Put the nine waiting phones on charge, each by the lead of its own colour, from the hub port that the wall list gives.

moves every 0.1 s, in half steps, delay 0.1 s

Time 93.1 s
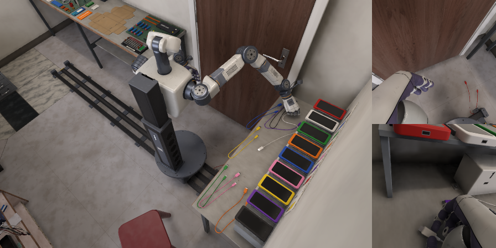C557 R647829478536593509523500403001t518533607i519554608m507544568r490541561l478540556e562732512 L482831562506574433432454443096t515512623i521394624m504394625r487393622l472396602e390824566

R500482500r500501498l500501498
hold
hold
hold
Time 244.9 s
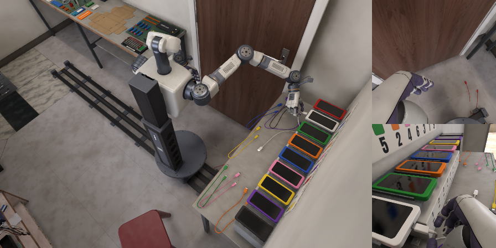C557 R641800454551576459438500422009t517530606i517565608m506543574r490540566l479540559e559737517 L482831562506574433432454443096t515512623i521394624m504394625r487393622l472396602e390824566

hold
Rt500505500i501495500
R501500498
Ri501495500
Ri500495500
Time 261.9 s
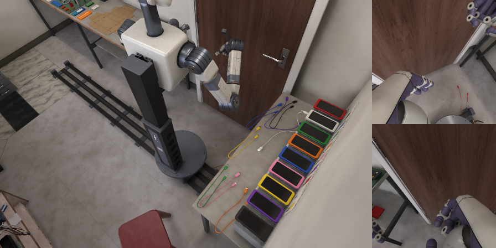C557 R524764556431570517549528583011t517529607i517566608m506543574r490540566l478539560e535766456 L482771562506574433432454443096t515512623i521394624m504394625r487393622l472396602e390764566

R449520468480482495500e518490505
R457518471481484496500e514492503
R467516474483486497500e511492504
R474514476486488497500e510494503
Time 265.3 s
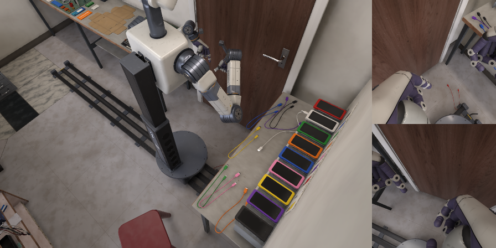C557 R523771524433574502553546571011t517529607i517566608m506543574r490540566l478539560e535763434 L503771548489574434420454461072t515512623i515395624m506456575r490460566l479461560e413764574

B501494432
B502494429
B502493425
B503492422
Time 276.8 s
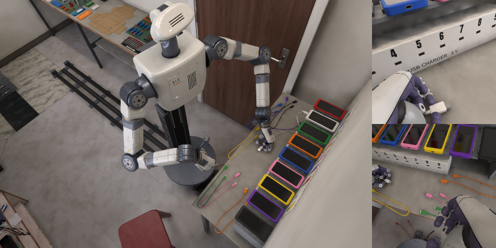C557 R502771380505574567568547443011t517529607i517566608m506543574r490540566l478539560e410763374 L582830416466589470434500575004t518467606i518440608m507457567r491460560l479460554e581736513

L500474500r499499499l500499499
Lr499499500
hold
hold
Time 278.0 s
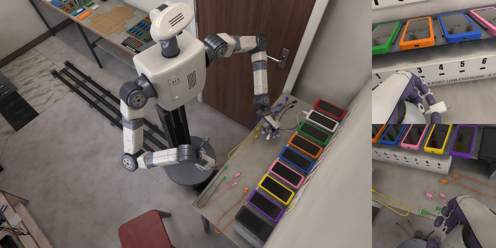C557 R502771380505574567568546443011t517529607i517566608m506543574r490540566l478539560e410763374 L592813426480588457410500543004t518467606i519440608m507456564r490457557l478459552e578727527

L524498527498462499500t500498499i501504498m499500500r500500499
L524500527498462499500m500501501r500500501l501500501
L525502526498462499500i500504498
L526502524498460499500m500500501
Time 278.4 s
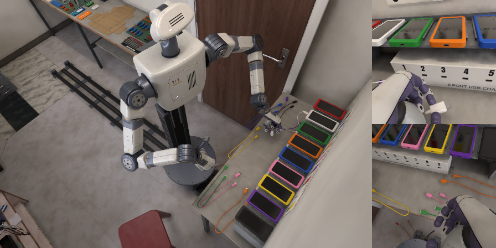C557 R502771380505574567568546443011t517529607i517566608m506543574r490540566l478539560e410763374 L598813431493587452401501516004t518467606i519440608m506456564r490457557l478459552e573731530

L526500524498460499500e484520500
L523500525498460499500
L523500525500462500500
L523502525500462500500
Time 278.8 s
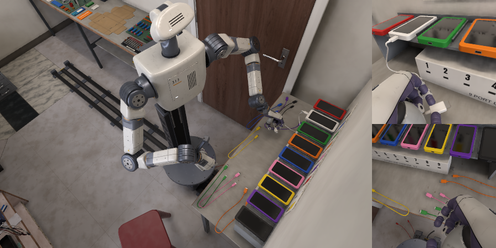C557 R502771380505574567568546443011t517529607i517566608m506543574r490540566l478539560e410763374 L604813436508587451401502487004t518467606i518440608m506455565r490457558l479459552e569735531

L526500524498462499500
L525502526498460499500
L525502526498460499500e484528488
L526502524498462499500e487526483
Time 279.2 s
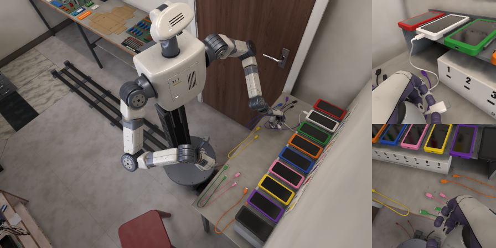C557 R502771380505574567568546443011t517529607i517566608m506543574r490540566l478539560e410763374 L609813442521586454408501460004t518467606i518440608m506455565r490457558l479459552e565741530

L527502522498462499500e486530480
L528506519500460500500e484534475
L532514516501460498500
L538522510499464497500
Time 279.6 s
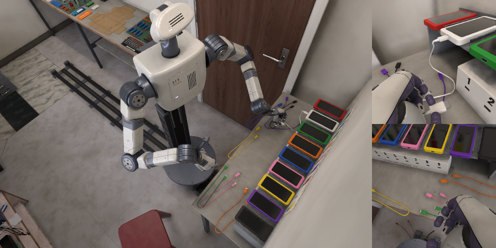C557 R502771380505574567568546443011t517529607i517566608m506543574r490540566l478539560e410763374 L615814447534586461423501436004t518467606i518440608m506455565r490457558l479459552e562747526

L538538494498476499500
L536546481500488500500
L522532482i501505498
L508512493t500497498i501506497
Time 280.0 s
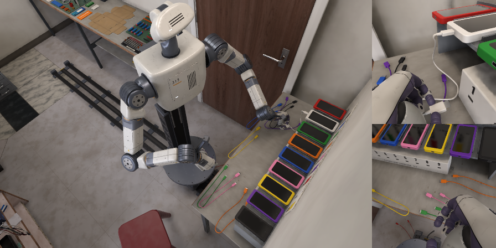C557 R502771380505574567568546443011t517529607i517566608m506543574r490540566l478539560e410763374 L623822445540585466433501425004t518467606i518440608m506455565r490457558l479459552e559755517

Lt500498499i501505498m500500499r500500499l500500499
hold
Lm501500500r500501500l500500501
Lm500500501r500500501l500500501
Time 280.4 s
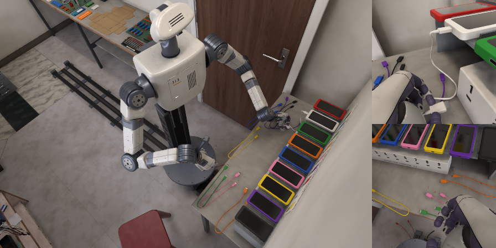C557 R502771380505574567568546443011t517529607i517566608m506543574r490540566l478539560e410763374 L624822445540585466433502425004t518467606i518441608m506455564r490457557l478459552e559755515

L507500492503500502500
L521500480508498507500
L529500473508498509500e522504457
L528500475508498509500e522502462
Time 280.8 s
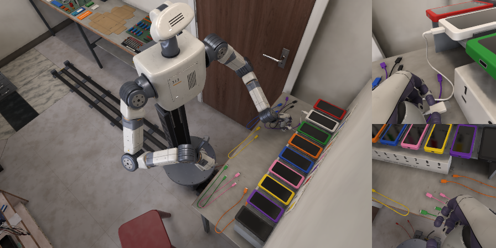C557 R502771380505574567568546443011t517529607i517566608m506543574r490540566l478539560e410763374 L626822443538588469434502425004t518467606i518441608m506455565r490458558l478459553e560756512

L519502483e513500473
hold
hold
hold
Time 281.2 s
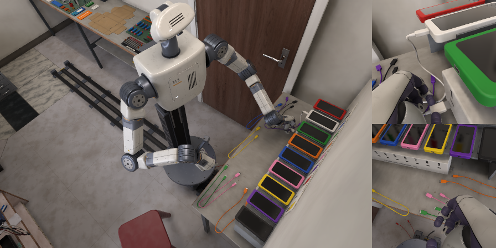C557 R502771380505574567568546443011t517529607i517566608m506543574r490540566l478539560e410763374 L629822440535590472434502425004t518467606i518441608m506455565r490458558l478459553e563756506

hold
L501498498502500501500
L504496498
L505498496
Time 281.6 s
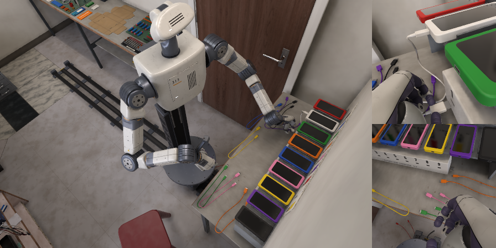C557 R502771380505574567568546443011t517529607i517566608m506543574r490540566l478539560e410763374 L629822440534590473434502425004t518467606i518441608m506455565r490458558l478459553e563756506

L505500496
L503500495
L505500496501500498500
hold
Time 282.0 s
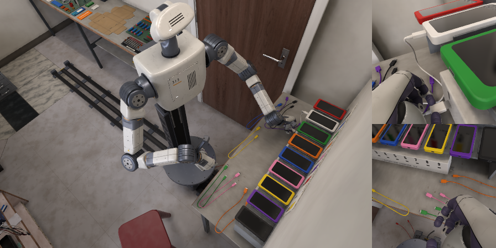C557 R502771380505574567568546443011t517529607i517566608m506543574r490540566l478539560e410763374 L630822439534590473434502425004t518467606i518441608m506455565r490458558l478459553e564756505

hold
Li501505497
Li501506497m500500499r500500499
Li501504497
Li501505497
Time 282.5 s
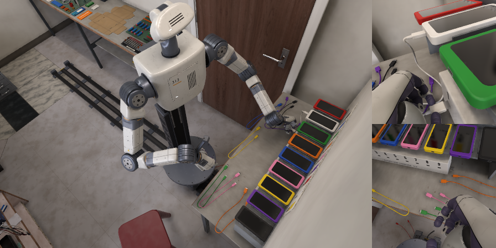C557 R502771380505574567568546443011t517529607i517566608m506543574r490540566l478539560e410763374 L630822439535590473434503425004t518468607i518441608m506455564r490458558l478459553e564757505

L501500498t500495497i502508495
L502500497t501487493i503515491m500500501r500500501
L503500495t502478487i505522484
L504500493t504471480i507527477r500500499
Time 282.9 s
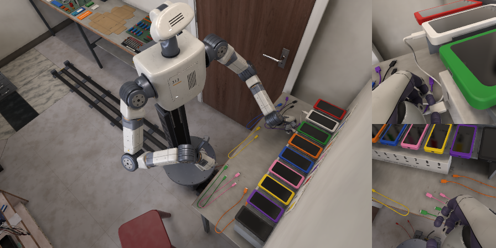C557 R502771380505574567568546443011t517529607i517566608m506543574r490540566l478539560e410763374 L631822439535590473434503425004t518467606i519441608m506455564r490458557l478459553e564757505

L507500492m500500499l500500499
L508498491t504470479i507528477r500499498
L509498489i507529476m500500498
hold
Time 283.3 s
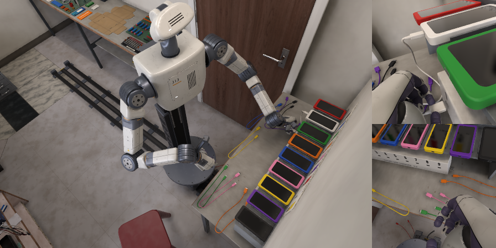C557 R502771380505574567568546443011t517529607i517566608m506543574r490540566l478539560e410763374 L631822438535590473434503425004t518467607i518440608m506455564r490457557l478459552e564757504

hold
hold
L503500490
hold
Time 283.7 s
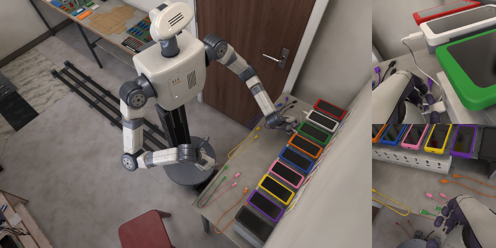C557 R502771380505574567568546443011t517529607i517566608m506543574r490540566l478539560e410763374 L631822438535590474435503424003t517465607i518439608m506455563r490457556l478459552e564757503

L505500487
L511500485
L512498484
L512500484
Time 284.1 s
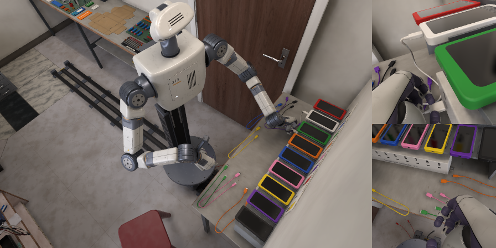C557 R502771380505574567568546443011t517529607i517566608m506543574r490540566l478539560e410763374 L631822437535590474435503424003t517465606i518439608m506455563r490457556l478459552e564757503

hold
hold
hold
hold
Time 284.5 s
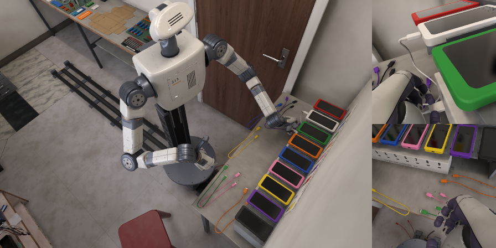C557 R501771380506574567568546443011t517529607i517566608m506543574r490540566l478539560e410763374 L632822437535590474435503424003t517465606i518439608m506455563r490457556l478459552e564757502

L505498496t502485491i504518490
L502498504500500500500t499500500i500501500
L502500504502500501500t500502500i500498500
L501500503t500504500i500495500
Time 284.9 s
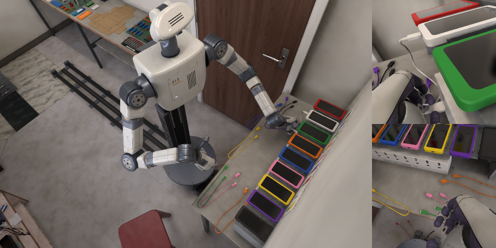C557 R502771380505574567568546443011t517529607i517566608m506543574r490540566l478539560e410763374 L632822437535590473435503424003t518466607i518439609m506455563r490457556l478459552e564757503

Lt500507501i499492499m500501503r500501502l500500502
L498500503t500508501i499495499m500500506r500500504l501501504
L494498506t500504499m500500506r500501504l500501503
L489496507m500500506l501502504
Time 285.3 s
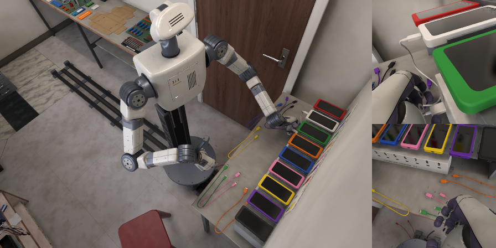C557 R502771380505574567568546443011t517529607i517566608m506543574r490540566l478539560e410763374 L632822438535590474435504424014t517473608i517432608m506456566r490457558l478459553e564757503

L483492513t500499499m500500505r500503504
L481488517m500500504r500502504l501501504
L486492513m500500503r500501504l500500502
Ll500500502
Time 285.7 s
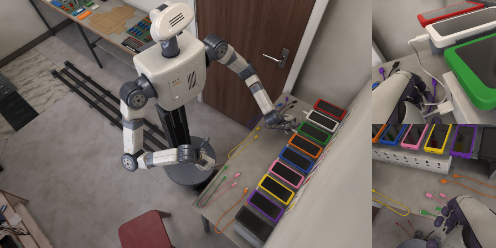C557 R502771380505574567568546443011t517529607i517566608m506543574r490540566l478539560e410763374 L629820440535590474435504424015t517474606i517432608m506456573r490460563l479461558e563756507

Lr500500502
hold
L496498502
L478482515t500496499i500504499m500500499r500500499l500500499e501490526
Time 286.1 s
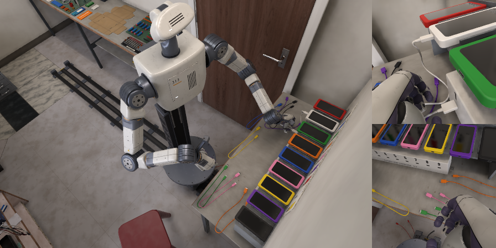C557 R502771380505574567568547443011t517529607i517566608m506543574r490540566l478539560e410763374 L628820441535590474435504424015t517474606i517432608m506456574r490460566l478461560e563756507

L455464530t500499500i500501500m500501500r499500500l501500500e498482547
L439452534t501495498i501505498m500500499r500500499l501500499e493478556
L431450532t500501500i500499500m500500501r500500501l500500501e490478554
L427450527501500503500i500499501
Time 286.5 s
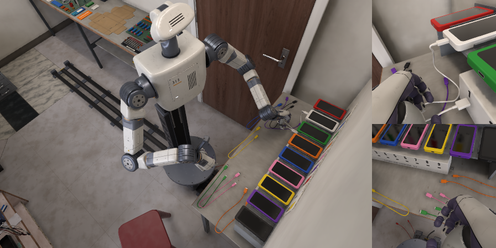C557 R502771380505574567568546443011t517529607i517566608m506543574r490540566l478539560e410763374 L620813445535590474435504424011t517471606i517434607m506457574r490460566l479461559e562753516

L426450520501500505500
L425450514502500508500t500501501
L422450511502500508500
L423452509503500506500e493494517
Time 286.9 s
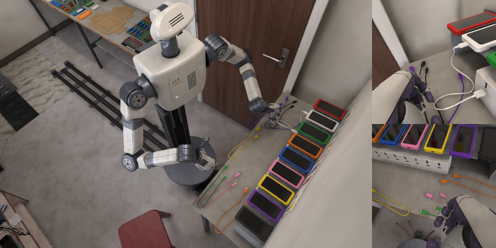C557 R502771380505574567568547443011t517529607i517566608m506543574r490540566l478539560e410763374 L604803450532591475435502424012t517472606i518433608m506457574r490460566l478461560e560750524

L429456508501502505500
L455472506
L483490502501500503500
L500500500
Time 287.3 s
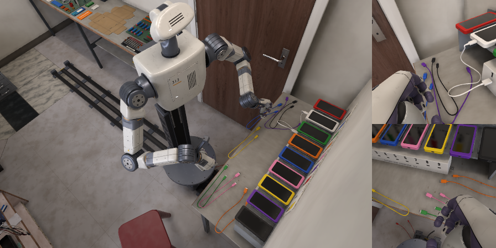C557 R502771380505574567568546443011t517529607i517566608m506543574r490540566l478539560e410763374 L590794452528593475434500425012t517472607i518433608m506457574r490460566l478461560e558749527

hold
hold
hold
B497499500
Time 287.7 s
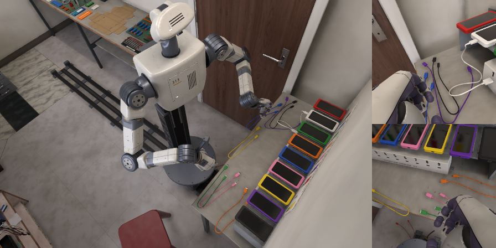C557 R502771380505574567568546443011t517529607i517566608m506543574r490540566l478539560e410763374 L590794452528593476434500425012t517472607i518433608m506457574r490460566l478461560e558749526

B487497500
B473494500
B459490499
B448488499
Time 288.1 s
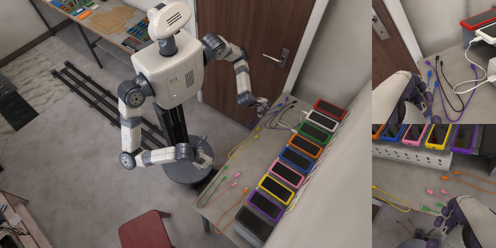C557 R495771385505574567568547443011t517529607i517566608m506543574r490540566l478539560e402763381 L584795457527593476434500425012t517472607i518433608m506457574r490460566l478461560e550749533

B440487499
L496498502 B439486500
B441486500
B446488500
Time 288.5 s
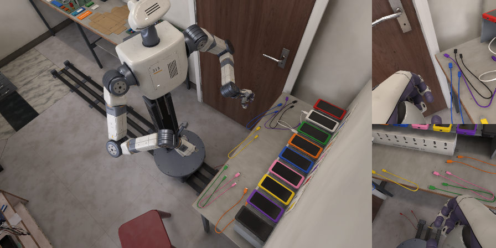C557 R477771401506574567568546443011t517529607i517566608m506543574r490540566l478539560e387763394 L565794473528593476434500425012t517472607i518433608m506457574r490460566l478461560e536749545

B456490499
B468492499
B481496500
hold
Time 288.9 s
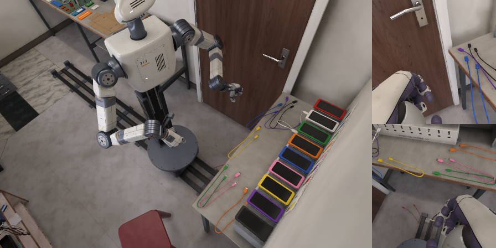C557 R462771413506574567568546443011t517529607i517566608m506543574r490540566l478539560e372763407 L551794485528593475434500425012t517472607i518433608m506457574r490460566l478461560e521749558

hold
hold
hold
hold
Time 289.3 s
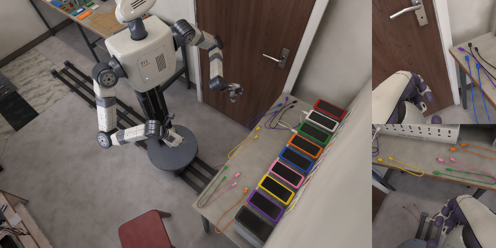C557 R464771412505574567568547443011t517529607i517566608m506543574r490540566l478539560e371763408 L552794484528593476434500425012t517472607i518433608m506457574r490460566l478461560e519749559

hold
hold
hold
hold
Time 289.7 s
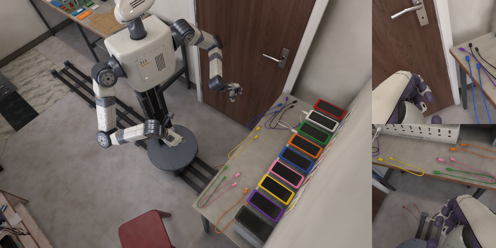C557 R463771413506574567568546443011t517529607i517566608m506543574r490540566l478539560e371763408 L552794485528593476434500425012t517472607i518433608m506457574r490460566l478461560e519749559

hold
hold
R500502500 L500502500
R500508500e500508500 L500508500e500508500
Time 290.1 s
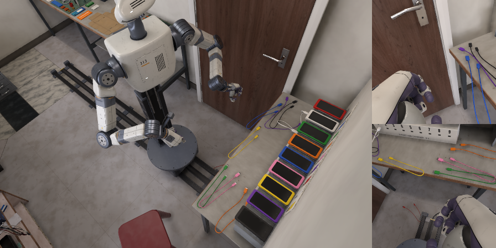C557 R463771413506574567568546443011t517529607i517566608m506543574r490540566l478539560e371763408 L551794485528593476434500425012t517472607i518433608m506457574r490460566l478461560e519749559

R500516500e500518500 L500516500e500516500
R500524500e500524500 L500524500e500524500
R500528500e501530498 L500528500e500530500
R500534500e501536498 L500534500e500536500
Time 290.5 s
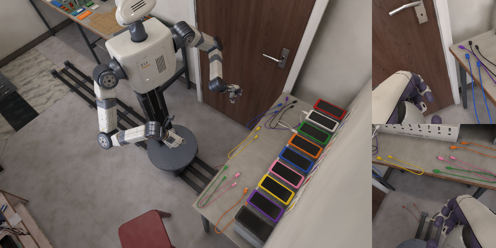C557 R463775413506574567568546443011t517529607i517566608m506543574r490540566l478539560e371766408 L552798485528593476434500425012t517472607i518433608m506457574r490460566l478461560e519752559

R500540500e500540500 L500540500e500540500
R500548500e499542502 L500548500e498542499
R500554500e495544504 L500554500e497544501
R500550500e498544503 L500550500e497544501
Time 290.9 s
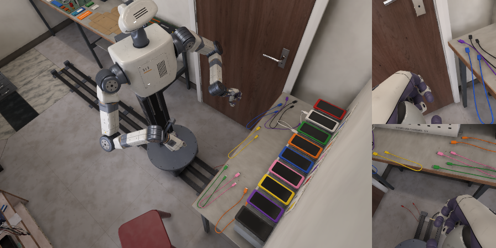C557 R463784413506574567568546443011t517529607i517566608m506543574r490540566l478539560e370774408 L552807485528593476434500425012t517472607i518433608m506457574r490460566l478461560e519760559

R500546500e499542502 L500544500e498544499
R500542500e500542500 L500542500e500542500
R500542500e500542500 L500542500e500542500
R500542500e500542500 L500542500e500542500
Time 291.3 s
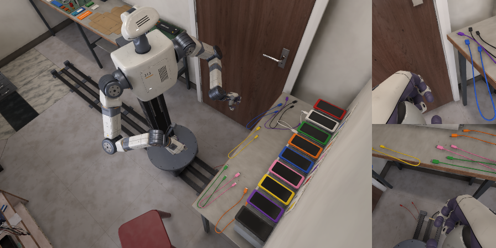C557 R463794413506574567568546443011t517529607i517566608m506543574r490540566l478539560e370783409 L551817485528593476434500425012t517472607i518433608m506457574r490460566l478461560e519769559

R500540500e501542498 L500540500e500542500
R500540500e501542498 L500540500e500542500
R500542500e500542500 L500542500e500542500
R500542500e500542500 L500542500e500542500
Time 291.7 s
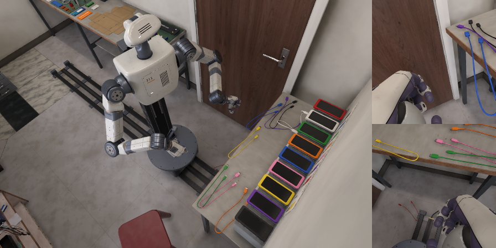C557 R463804413506574567568546443011t517529607i517566608m506543574r490540566l478539560e370794409 L551827485528593476434500425012t517472607i518433608m506457574r490460566l478461560e519780559

R500542500e500542500 L500542500e500542500
R500540500e501542498 L500540500e500542500
R500544500e500544500 L500544500e500544500
R500542500e500544500 L500542500e500544500
